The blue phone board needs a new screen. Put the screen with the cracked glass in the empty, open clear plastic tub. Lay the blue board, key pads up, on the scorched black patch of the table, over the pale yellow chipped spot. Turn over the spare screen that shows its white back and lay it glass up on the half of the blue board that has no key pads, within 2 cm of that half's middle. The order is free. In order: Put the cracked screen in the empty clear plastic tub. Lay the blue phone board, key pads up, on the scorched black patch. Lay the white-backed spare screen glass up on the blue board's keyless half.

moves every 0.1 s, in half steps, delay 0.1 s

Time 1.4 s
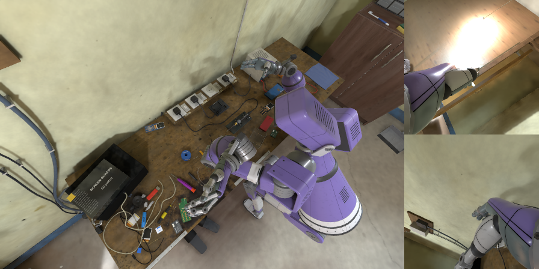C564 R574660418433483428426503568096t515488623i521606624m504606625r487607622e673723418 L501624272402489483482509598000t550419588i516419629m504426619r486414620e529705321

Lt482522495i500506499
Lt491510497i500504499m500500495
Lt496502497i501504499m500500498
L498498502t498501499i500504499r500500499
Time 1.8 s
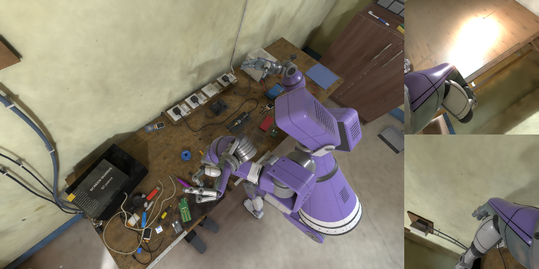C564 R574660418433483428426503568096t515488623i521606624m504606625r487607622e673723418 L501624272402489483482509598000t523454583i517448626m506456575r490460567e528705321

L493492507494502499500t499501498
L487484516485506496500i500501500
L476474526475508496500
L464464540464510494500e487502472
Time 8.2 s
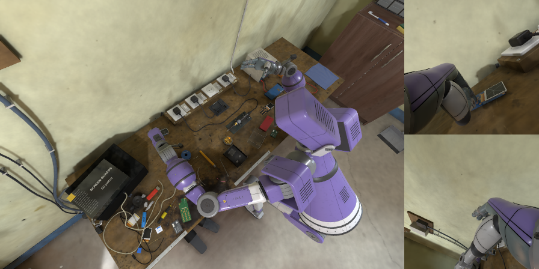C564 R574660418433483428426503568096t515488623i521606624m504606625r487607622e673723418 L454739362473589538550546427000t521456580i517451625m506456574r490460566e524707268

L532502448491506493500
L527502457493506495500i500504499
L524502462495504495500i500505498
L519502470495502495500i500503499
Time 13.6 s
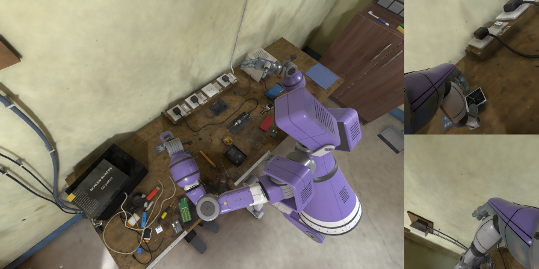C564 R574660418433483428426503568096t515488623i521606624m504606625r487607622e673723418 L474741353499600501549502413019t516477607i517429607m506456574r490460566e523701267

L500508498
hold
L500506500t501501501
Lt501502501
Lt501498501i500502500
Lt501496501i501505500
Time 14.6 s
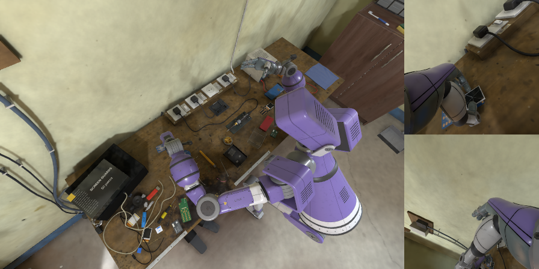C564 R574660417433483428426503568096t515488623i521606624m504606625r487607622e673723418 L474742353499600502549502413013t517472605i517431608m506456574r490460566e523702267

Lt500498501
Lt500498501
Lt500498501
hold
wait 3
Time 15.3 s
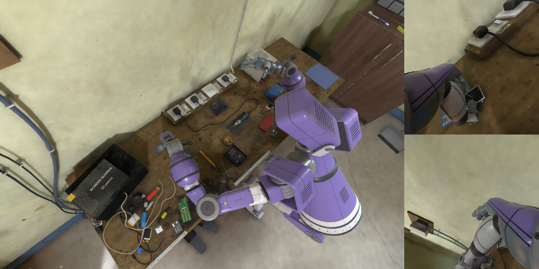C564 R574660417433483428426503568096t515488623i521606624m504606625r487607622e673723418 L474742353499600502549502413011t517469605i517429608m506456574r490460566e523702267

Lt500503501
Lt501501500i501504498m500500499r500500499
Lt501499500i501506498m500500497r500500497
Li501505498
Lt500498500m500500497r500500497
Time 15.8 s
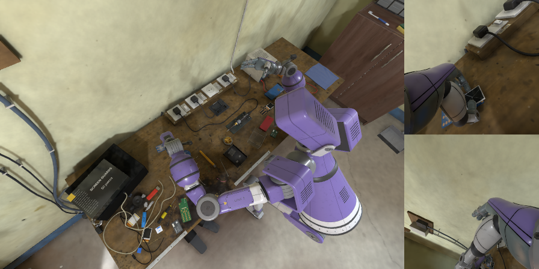C564 R574660418433483428426503568096t515488623i521606624m504606625r487607622e673723418 L474742353499600502549502413010t517469605i517432607m506456572r490460564e523702267

Lt500498500i500504499m500500497r500500497
Lm500500497
Lm500500497r500500497
hold
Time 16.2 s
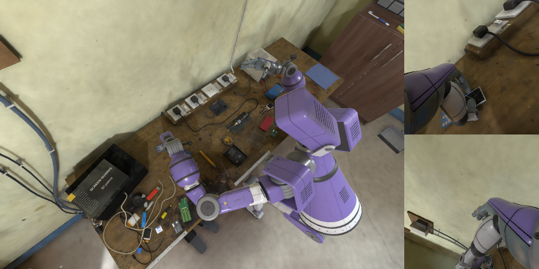C564 R574660418433483428426503568096t515488623i521606624m504606625r487607622e673723418 L474742353499600502549502413007t517467604i518435606m506456568r490460561e523702267

L500496498t500503501i500499500m500500501r500499500
L500488498t499508502i499495501m500500504r500500504e499490496
L502484498t499511503i499492501m500500506r500501506e499486494
L504488497t499509501i499494501m500500505r500500506
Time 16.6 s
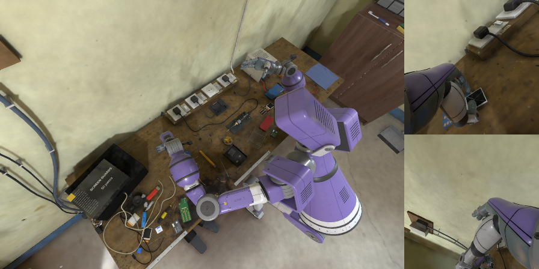C564 R574660418433483428426503568096t515488623i521606624m504606625r487607622e673723418 L474741352499600501549502413013t517472606i517432607m506456570r490460562e523701267

L502496498t500505500r500500503
hold
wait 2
L502502500
L504506497
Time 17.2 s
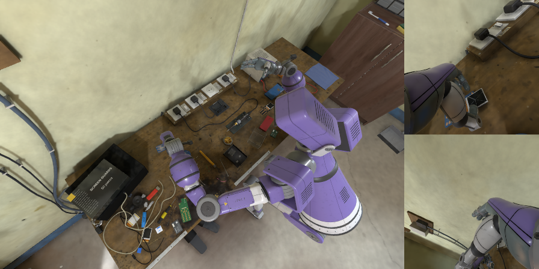C564 R574660418433483428426503568096t515488623i521606624m504606625r487607622e673723418 L474740352499600501549502413022t517479606i517428608m506456574r490460566e523700266

L504508497500502500500
L502510500
L500508500
L500506500
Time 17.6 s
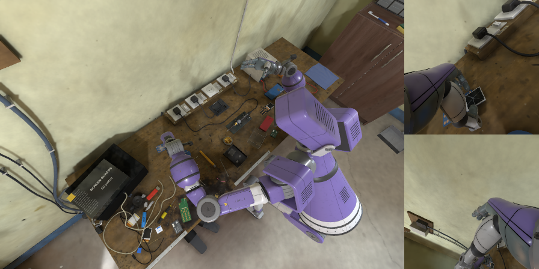C564 R574660418433483428426503568096t515488623i521606624m504606625r487607622e673723418 L475741352499600501548502412022t517479606i517428608m506456574r490460566e523700266

hold
L500502500
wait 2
Lt500497500i500503500
Lt500495500i500505500
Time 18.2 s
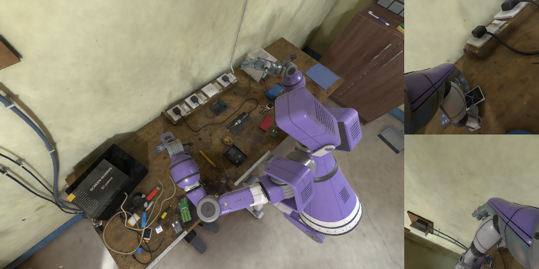C564 R574660418433483428426503568096t515488623i521606624m504606625r487607622e673723418 L475742352499600501548502412022t517479606i517428608m506456574r490460566e523700265

Li501505500
Li501505500
Lt500501499i500502499
Lt500498499i500504498m500500498r500499498
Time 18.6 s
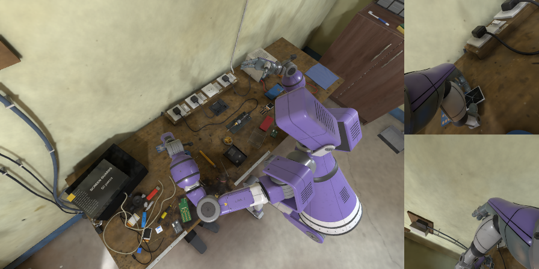C564 R574660418433483428426503568096t515488623i521606624m504606625r487607622e673723418 L475742352499600501548502412017t517476607i517431608m506456574r490460566e523700265

Lt500496499m500500497r500500497
Lt501494499i501505499m500500497r500500497
Li501505498m500500497r500500497
Lm500500497r500500497
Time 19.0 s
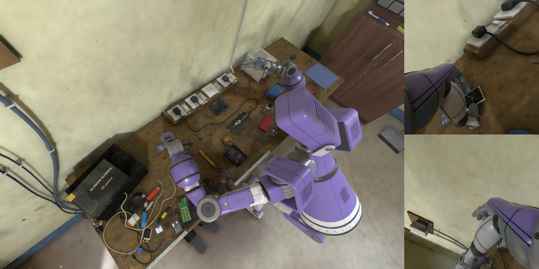C564 R574660418433483428426503568096t515488623i521606624m504606625r487607622e673723418 L475742352499600501548502412017t517476607i517432608m506456571r490460563e523700265

Lt500495498m500500497r500500497
hold
L500498500m500500497r500499497
L500496500
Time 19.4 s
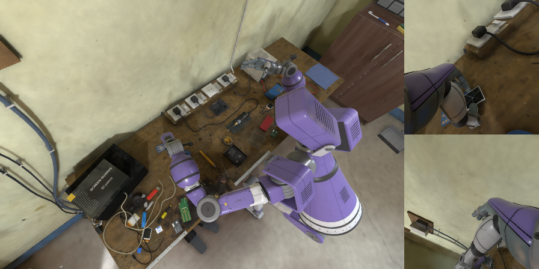C564 R574660418433483428426503568096t515488623i521606624m504606625r487607622e673723418 L475742352499600501548502412017t517476607i517432608m506456568r490460560e523700266

L500492500i501506498m500500497r500499498
L500488500
L500484500m500499498r500499499
L500480500
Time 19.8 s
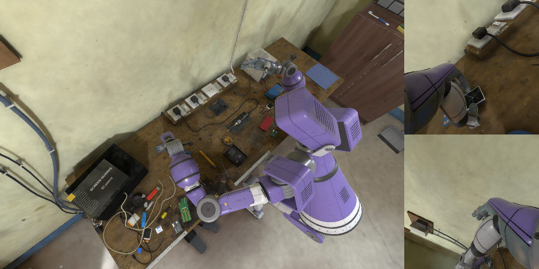C564 R574660418433483428426503568096t515488623i521606624m504606625r487607622e673723418 L475740352499600501548502412017t517476607i517432608m506456564r490458557e523700266

L500476500
L500474500
L500484500
hold
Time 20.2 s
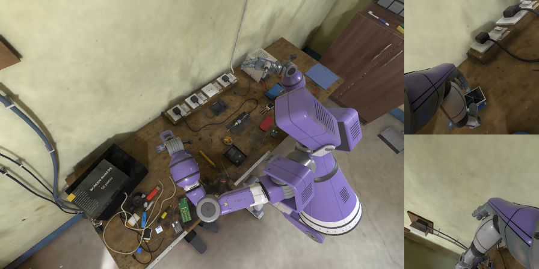C564 R574660418433483428426503568096t515488623i521606624m504606625r487607622e673723418 L475736352499600501548502412017t517476607i517432608m506455563r490458556e523699266

hold
hold
R500494500 L500494500
R502484498e500484498 L500482500e503494504
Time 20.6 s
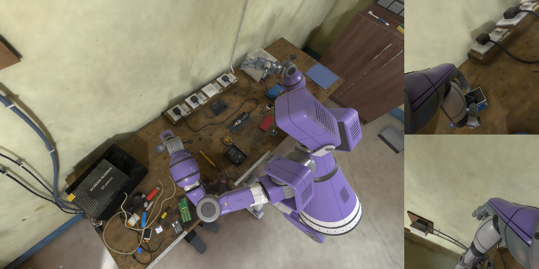C564 R574660418433483428426503568096t515488623i521606624m504606625r487607622e673723418 L475735352499600501548502412017t517476607i517432608m506455563r490458556e523699266

R502470498e501470494 L500468500e507486505
R502460498e500458490 L500460498e509476507
R502454498e500452490 L500454500502500500500e509470507
R500444500e497446494 L500446500e510466509
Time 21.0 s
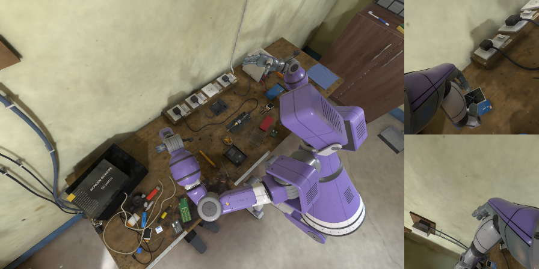C564 R575652417433483428426503567096t515488623i521606624m504606625r487607622e673717417 L475727352499600502548502412017t517476607i517432608m506455563r490458556e524696267

R500446500500500502500e497448494 L502448500e508466509
R500454500e499452492 L500454500e508464509
R500460500e500456490 L500460500e507464507
R500462500e501456492 L500462502e507464507
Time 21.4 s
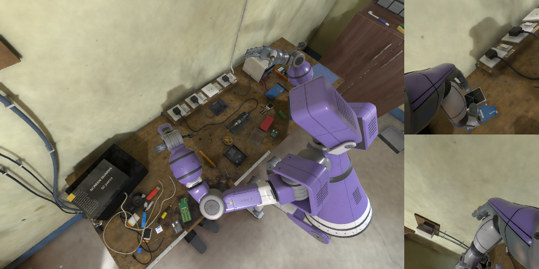C564 R575641417433482428426502567096t515488623i521606624m504606625r487607622e672706415 L475716352499600503548503412017t517476607i517432608m506455563r490458556e525688269

R500462500e501456492 L500462500e507464507
R500458502e499454492 L500458500e507462507
R500456500e497454492 L500456500e507462507
R500460500e497456494 L500458500e505464507
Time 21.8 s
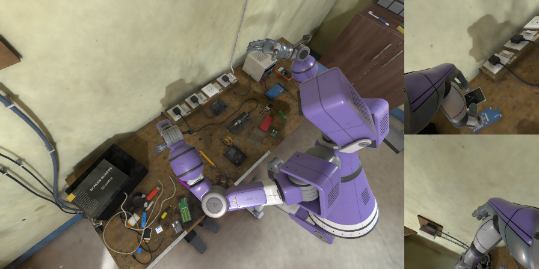C564 R575632417433482428426502567096t515488623i521606624m504606625r487607622e672697413 L475708352499600503548503412017t517476607i517432608m506455563r490458556e527680270

R498464500e499458494 L498462500e505464507
R498464500e499460494 L500464500e505466507
R500460502e497458494 L500460500e505466507
R500458502e497456496 L500460500e505464507
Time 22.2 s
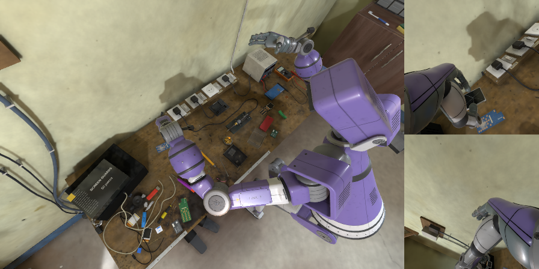C564 R575624417433482428426502567096t515488623i521606624m504606625r487607622e672688412 L475699352499600502548503412017t517476607i517432608m506455563r490458556e528672272

R500462500500500498500e497458494 L500462502e505464507
R498462500e497458494 L500460500e505464507
R498462502e497460494 L500464500498500500500e506466509
R498472502e499466492 L500472500e508470509
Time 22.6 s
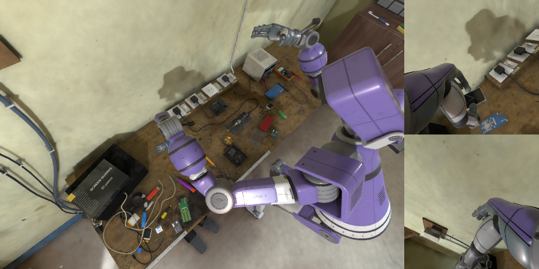C564 R575615417433483428426503567096t515488623i521606624m504606625r487607622e672679411 L475690352499600502548503412017t517476607i517432608m506455563r490458556e529665273

R500482500e501478492 L500482500e507482507
R500492500 Le505496505
hold
hold
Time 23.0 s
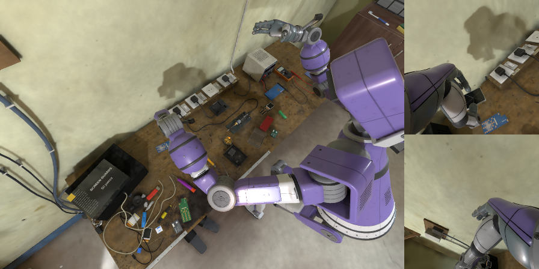C564 R574612418433483428426503567096t515488623i521606624m504606625r487607622e671674409 L475688352499600502548502412017t517476607i517432608m506455563r490458556e531661275

R500498500
hold
L502500500
L516502501502504502500
L535504504505508503500
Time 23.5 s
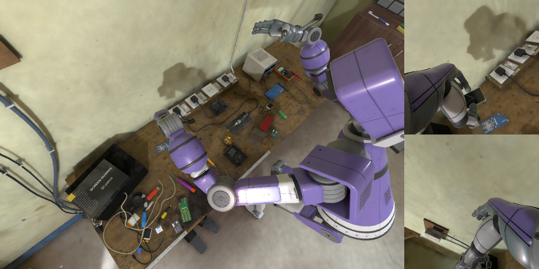C564 R574612418433483428426503567096t515488623i521606624m504606625r487607622e671674409 L475688352499600502548502412017t517476607i517432608m506455563r490458556e531661275

L554508505507514505500
L566510507509518505500
L576512508511520506500
L588516508512522508500
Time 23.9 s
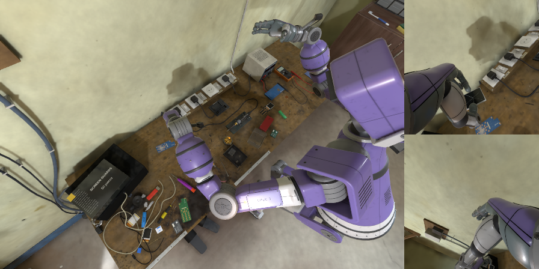C564 R574612418433483428426503567096t515488623i521606624m504606625r487607622e671674409 L485689353496600506540508409017t517476607i517432608m506455563r490458556e533665268

L601518510513526508500
L609518510513528508500
L613520512516530510500
L617520511516530510500
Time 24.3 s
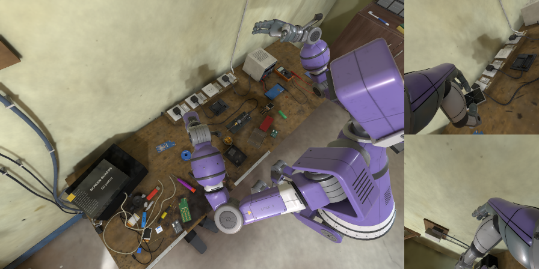C564 R574612418433483428426503567096t515488623i521606624m504606625r487607622e671674409 L506693356491598517522519404017t517476607i517432608m506455563r490458556e538669257

L617520511516530510500
L613522512516530510500
L614522513516532510500
L615520511514530510500
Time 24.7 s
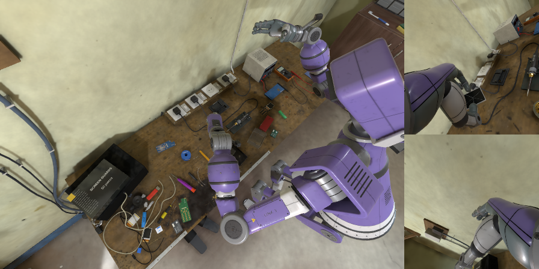C564 R574612418433483428426503567096t515488623i521606624m504606625r487607622e671674409 L531697359488594531498531405017t517476607i517432608m506455563r490458556e544673249

L615522511516530510500
L615524511516530510500
L615526511516530510500
L613530512514530510500
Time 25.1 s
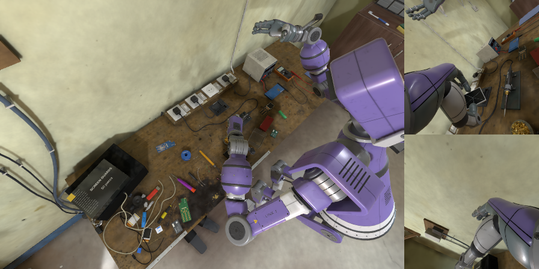C564 R574612418433483428426503567096t515488623i521606624m504606625r487607622e671674409 L556702362489589543475540412017t517476607i517432608m506455563r490458556e550679247

L611536512514530510500
L608542512514528510500
L599544510514526510500
L591546509512522508500
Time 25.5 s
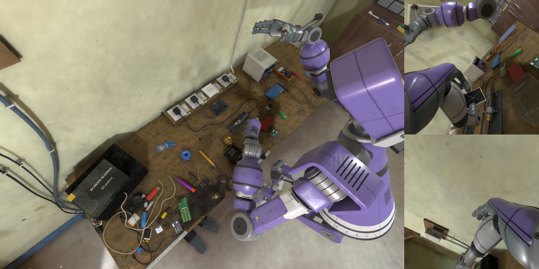C564 R574612418433483428426503567096t515488623i521606624m504606625r487607622e671674409 L579709366492584554454546424017t517476607i517432608m506455563r490458556e558688249

L576544508509518507500
L560540506507516505500
L547536504507514503500
L537528504504510501500
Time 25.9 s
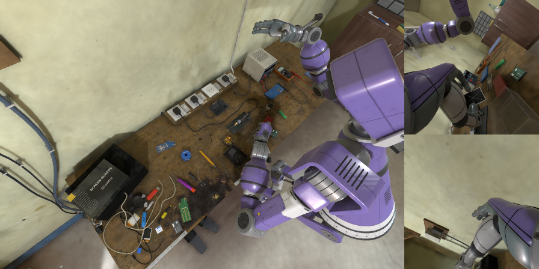C564 R574612418433483428426503567096t515488623i521606624m504606625r487607622e671674409 L596718368496579561441548435017t517476607i517432608m506455563r490458556e563693252

L523518502
hold
L500500500500500500500
hold
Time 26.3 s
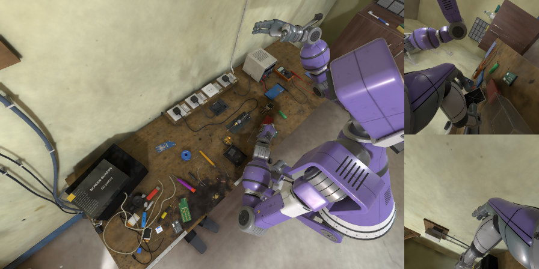C564 R574612418433483428426503567096t515488623i521606624m504606625r487607622e671674409 L602722368498578563438549438017t517476607i517432608m506455563r490458556e565695254

L498502500
L498520500
L496538499
L496546499
L498544500
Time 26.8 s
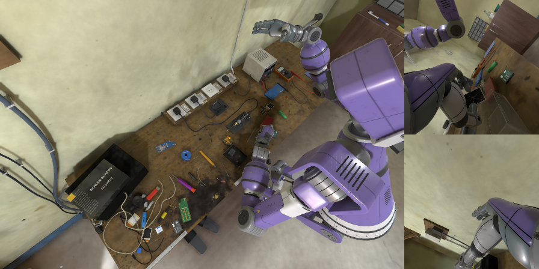C564 R574612418433483428426503567096t515488623i521606624m504606625r487607622e671674409 L601726368498578563438549438017t517476607i517432608m506455563r490458556e564694254

L500536500
L500526500
L500516500500500502500
L500506500
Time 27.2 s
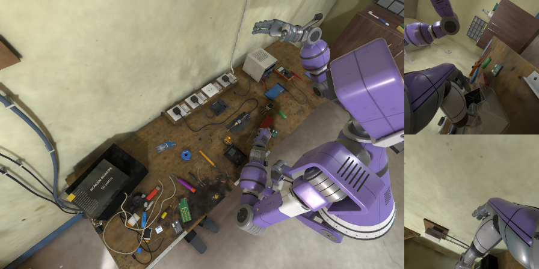C564 R574612418433483428426503567096t515488623i521606624m504606625r487607622e671674409 L601734369498577563438549438017t517476607i517432608m506455563r490458556e563694255

hold
hold
Lt500497499i500504499r500499499
Lt500499500i500502500r500499500
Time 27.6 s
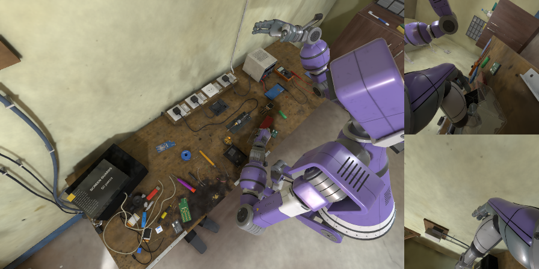C564 R574612418433483428426503567096t515488623i521606624m504606625r487607622e671674409 L601734369497577563438548439017t517476607i517432608m506455563r490458556e563694255

Lt500501500i500499500r500501500
Lt500502500i500498500r500501501
Lt500503500i500497500
Li500496500m500501504r500501504
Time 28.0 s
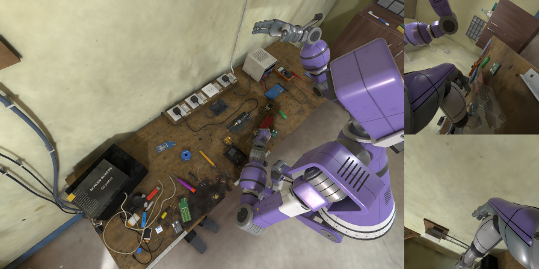C564 R574612418433483428426503567096t515488623i521606624m504606625r487607622e671674409 L601734369497577563438548438019t517477607i517430608m506455563r490458557e563694255

Lt499502500m500500506r500501505
Lm500500506r500502506
Lm500500506r500501505
Li499500499m500501505r500500504
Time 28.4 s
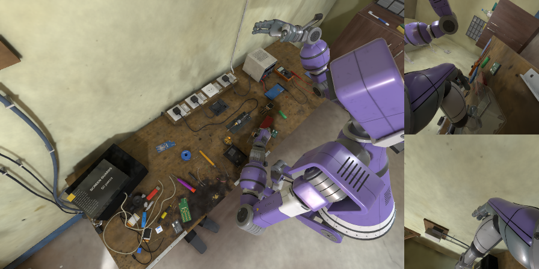C564 R574612418433483428426503567096t515488623i521606624m504606625r487607622e671674409 L601734369497577563438548438023t516480607i517427608m506456570r490460563e563694255

hold
Lr500500501
Lm500500501
L500496500t500502500i500497500
L500474500t500504500i500495500
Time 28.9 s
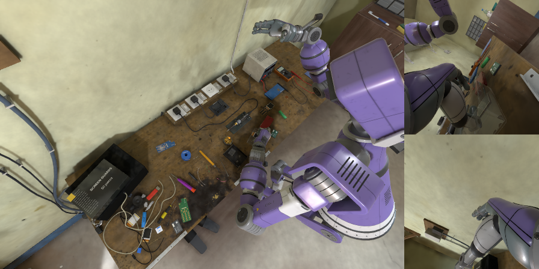C564 R574612418433483428426503567096t515488623i521606624m504606625r487607622e671674409 L601734369497577563438548438023t516480607i516427607m506457574r490460566e563694255

L500446500
L494424499
L480418499498496498500
L439434496493484497500
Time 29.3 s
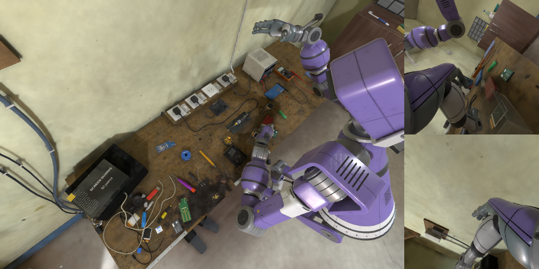C564 R574612418433483428426503567096t515488623i521606624m504606625r487607622e671674409 L600722368497578563438548438029t516484607i516422607m506457574r490460566e564694254

L399462492489474496500e488482476
L376482488487468494500e481476473
L370492489487466494500
L367494490487464494500
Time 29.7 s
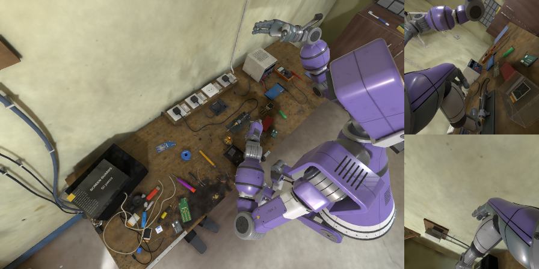C564 R574612418433483428426503567096t515488623i521606624m504606625r487607622e671674410 L578715366489583555453545424029t516484607i516422607m506457574r490460566e560690249

L363494490485464494500
L365492490485464496500
L368492489487466496500
L366494488487466494500
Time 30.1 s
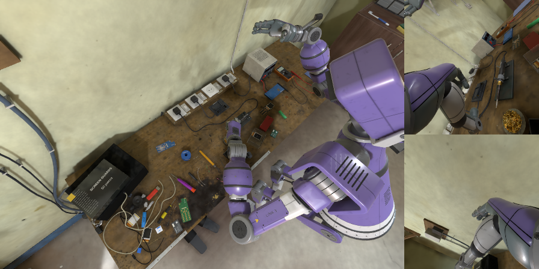C564 R574612418433483428426503567096t515488623i521606624m504606625r487607622e671674410 L549713363480589542476537410029t516484607i516422607m506457574r490460566e554684247

L362496488485464492500
L368500488485464492500
L364504486484464490500
L366510484486466486500
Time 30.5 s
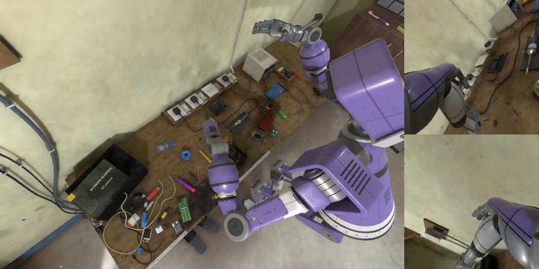C564 R574612418433483428426503567096t515488623i521606624m504606625r487607622e671674410 L520713359477594526503528404029t516484607i516422607m506457574r490460566e548680251

L365514482485468484500
L365520480485466482500
L369524479487468480500
L377528478488470480500
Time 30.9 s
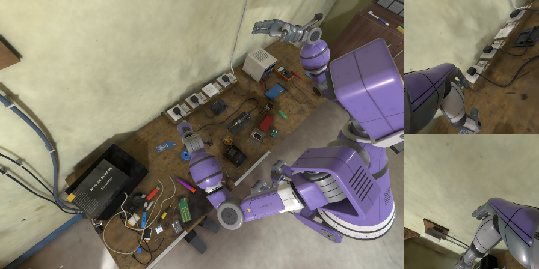C564 R574612418433483428426503567096t515488623i521606624m504606625r487607622e671674410 L491717354486598511530515406029t516484607i516422607m506457574r490460566e542677260

L391532480489474484500
L412542484490478488500
L440552490492484491500
L467556495495492497500
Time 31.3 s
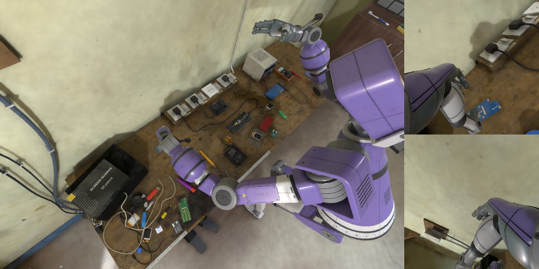C564 R574612418433483428426503567096t515488623i521606624m504606625r487607622e671674410 L470724350498600503547504412029t516484607i516422607m506457574r490460566e537674276

L486548498498496500500
L496530499
L500510500498500502500
hold
